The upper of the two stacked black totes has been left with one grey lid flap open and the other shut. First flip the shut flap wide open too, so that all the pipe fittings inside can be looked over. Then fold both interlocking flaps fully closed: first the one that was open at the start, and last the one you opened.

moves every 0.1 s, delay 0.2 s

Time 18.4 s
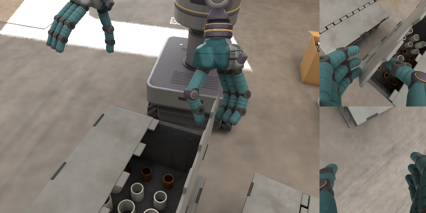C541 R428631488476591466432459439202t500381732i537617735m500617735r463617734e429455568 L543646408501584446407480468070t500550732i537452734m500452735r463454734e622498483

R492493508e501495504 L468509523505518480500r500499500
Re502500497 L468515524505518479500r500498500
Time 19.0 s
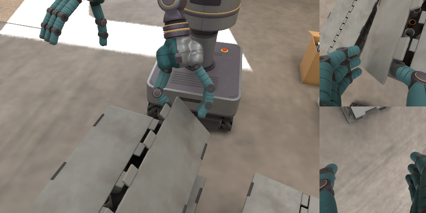C541 R422627492476591466433459438202t500381732i537617735m500617735r463617734e428450575 L522654421517585451403523505070t500551732i537452734m500452735r463453734e588500485

L483533516504518484500t500499500
L489528515505517487500
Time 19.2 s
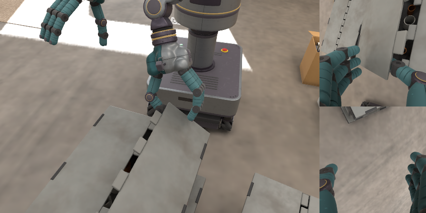C541 R423627492476591466433459438202t500381732i537617735m500617735r463617734e428450574 L517661425523584452408536518071t500551732i537452734m500452735r463453734e576507487

L500514511506517490500
L508504508507516494500
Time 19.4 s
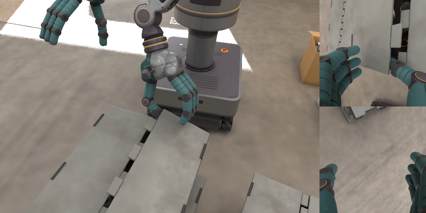C541 R422627492476591466433459438202t500381732i537617735m500617735r463617734e428450574 L514668428527583452416546531071t500551732i537452734m500452735r463453734e567514491

L514500507507515496500r500499501
L515501506507514498500
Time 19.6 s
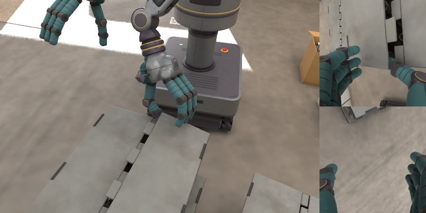C541 R422627492476591466433459438202t500381732i537617735m500617735r463617734e429450574 L514671430528583452424550542069t500550732i537452734m500452735r463453734e564518492

L513502507507513500500
L513502507506511501500t500501501
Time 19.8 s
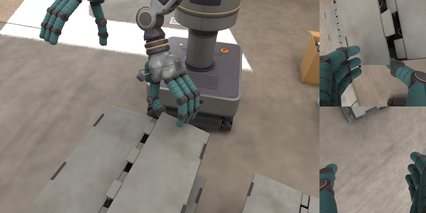C541 R422627493476591466433459438202t500381732i537617735m500617735r463617734e429450574 L516671432525585453431550553069t500550731i537452734m500452735r463452735e566515491

L511501509505509501500
L509499509504507501500
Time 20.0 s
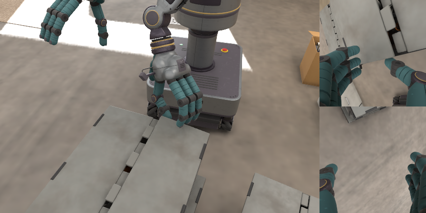C541 R422627492476591466433459438202t500381732i537617735m500617735r463617734e429450574 L518672433521587455436547561069t500550732i537452734m500452735r463452735e570513489

L505498506
hold
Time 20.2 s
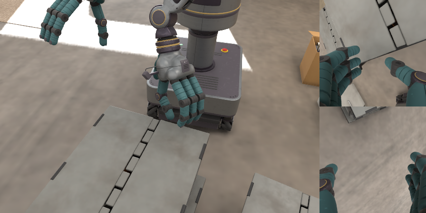C541 R422627492476591466433459438202t500381732i537617735m500617735r463617734e429450574 L520673435517588456440545566070t500551732i537452734m500452735r463452735e574510488

hold
hold
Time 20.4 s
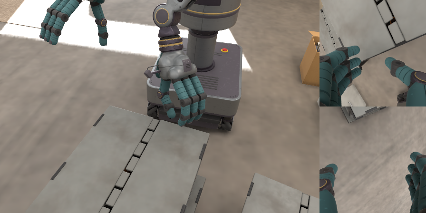C541 R423627492476591466433459438202t500381732i537617735m500617735r463617734e429450574 L521673436516589457442544568070t500551732i537452734m500452735r463452735e576509487

hold
L501498501
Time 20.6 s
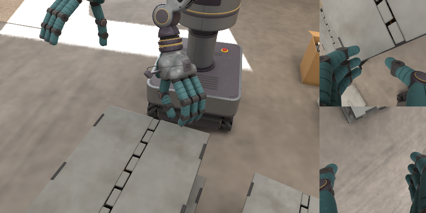C541 R422627492476591466433459438202t500381732i537617735m500617735r463617734e429450574 L521673436516589457441544568070t500551732i537452734m500452735r463452735e576509487

R502497501
hold
hold
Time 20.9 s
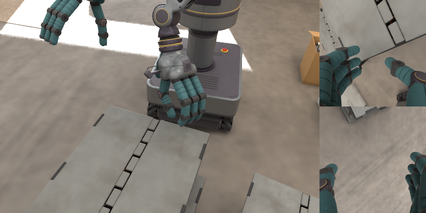C541 R423627492476591466433459438202t500381732i537617735m500617735r463617734e429450574 L521673436516589457441544568070t500551732i537452734m500452735r463452735e576509487

hold
L506493503501502501500t500502500i500498501m500498500r500498500
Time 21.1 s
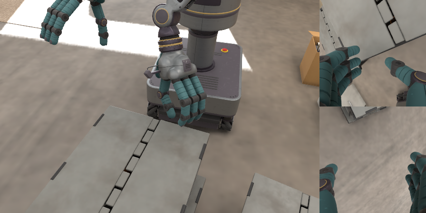C541 R423627492476591466433459438202t500381732i537617735m500617735r463617734e429449574 L521673436516589457441544568070t500551732i537452734m500452735r463452735e576509487

L511488506502504503500t500508500i500492501m500492500r500492500e519488495
L517483509502505503500t500513500i500487500m500487500r500487500e528481494
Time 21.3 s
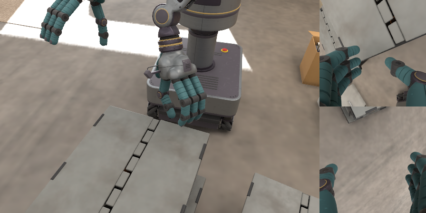C541 R423627492476591466433459438202t500381732i537617735m500617735r463617734e429449574 L521673436516589457441544568070t500551732i537452734m500452735r463452735e576509487

L519481511502505503500t500517500i500483500m500483500r500483500
L521478513503506503500t500519500i500482500m500482500r500482500
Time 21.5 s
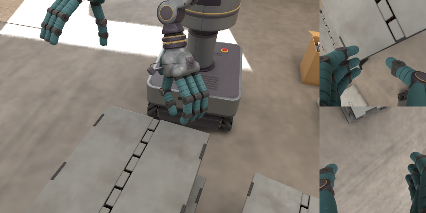C541 R423627492476591466433459438202t500381732i537617735m500617735r463617734e429449574 L523670437513590458443542571078t500555732i537447735m500448735r463447735e580506486

L524476515503506502500t500519500i500482500m500482500r500482500
L526474516503506502500t500519500i500482500m500482500r500482500
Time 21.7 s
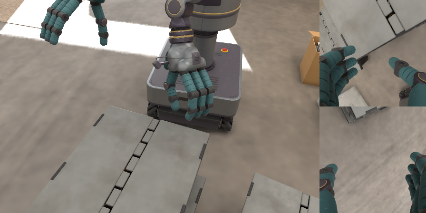C541 R423627492476591466433459438202t500381732i537617735m500617735r463617734e429449574 L527666439509590458445540573099t500565732i537437735m500437735r463437735e586501485

L527473517503507502500t500519499i500483499m500482499r500483499
L528472517503507502500t500521499i500483499m500482499r500483499e537470503
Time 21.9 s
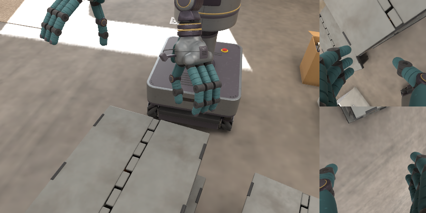C541 R423627492476591466433459438202t500381732i537617735m500617735r463617734e429449574 L532661443506591459448538576122t500576733i537425735m500426735r463425735e592495485

L528473518503507502500t500517500i500482500m500482500r500483500e538472504
R501498501500500501500 L527474517503506502500t500516500i500484500m500485500r500484500
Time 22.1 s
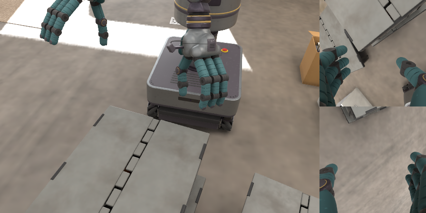C541 R423627492476591466433459438202t500381732i537617735m500617735r463617734e429449574 L537656446502591459452536580145t500587732i537414735m500414735r463414735e599488485

L526476516503506502500t500518500i500483500m500488501r500487501
L523478515503505502500t500519500i500489501m500484500r500484500
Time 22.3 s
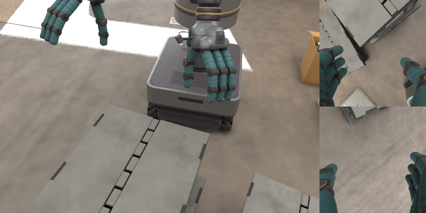C541 R423627492476591466433459438202t500381732i537617735m500617735r463617734e429449574 L542650450498592460455535583168t500599732i537402735m500402735r463403735e608482486

L521480514502505501500t500512500i500491500m500487500r500487500
L517483511502504500500i500494500
